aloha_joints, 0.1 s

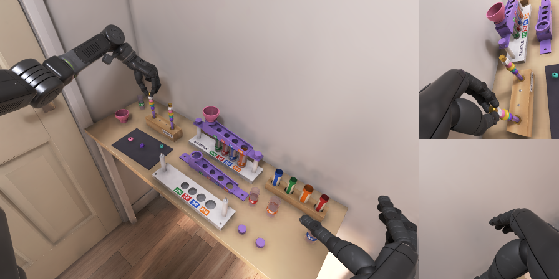R joints 0 32 3 131 -148 40 -105, 471 -214 336, 58 76 -29, 81 -53 24, 96, tips 15 -12 123, 21 106 124, 4 106 125, -13 107 122, -28 104 102. L joints 51 49 -16 41 78 -82 -71, 521 535 163, 0 0 -100, -73 69 0, 4, tips 15 -37 124, 24 -56 126, 7 -56 125, -10 -43 56, -22 -42 51. Torso joints 389. Base. Camera 189 -222 659, 47 56 -68, 77 -64 2
[0.884, 0.859, -0.280, 0.718, 1.354, -1.438, -1.240, 0.04, 0.015, -0.037, 0.124, 0.024, -0.056, 0.126, 0.007, -0.056, 0.125, -0.010, -0.043, 0.056, -0.022, -0.042, 0.051, -0.001, 0.555, 0.060, 2.279, -2.574, 0.703, -1.837, 1.00, 0.015, -0.012, 0.123, 0.021, 0.106, 0.124, 0.004, 0.106, 0.125, -0.013, 0.107, 0.122, -0.028, 0.104, 0.102, 0.389, 0.000, 0.000, 0.000]

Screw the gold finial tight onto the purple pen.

[0.806, 0.881, -0.251, 0.825, 1.349, -1.378, -1.097, 0.06, 0.015, -0.036, 0.124, 0.025, -0.056, 0.126, 0.006, -0.056, 0.125, -0.010, -0.043, 0.056, -0.021, -0.041, 0.052, -0.002, 0.555, 0.060, 2.280, -2.575, 0.703, -1.837, 1.00, 0.015, -0.012, 0.123, 0.021, 0.106, 0.124, 0.004, 0.106, 0.125, -0.013, 0.107, 0.122, -0.028, 0.104, 0.102, 0.389, 0.000, 0.000, 0.000]
